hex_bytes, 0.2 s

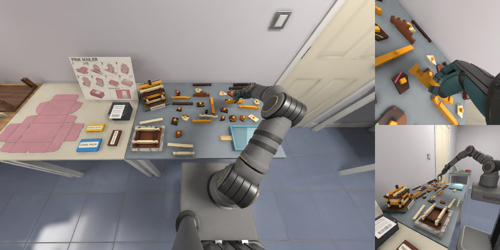R 329 646 600, 0 100 0, -5 0 100, 10, tips 13 27 105, 18 49 106, 4 50 105. Base. Head 0 58. Camera 745, 0 85 53, 100 0 0

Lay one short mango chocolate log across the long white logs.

95C7727598017FF70EFFF800800800800800800800800800800800800800800
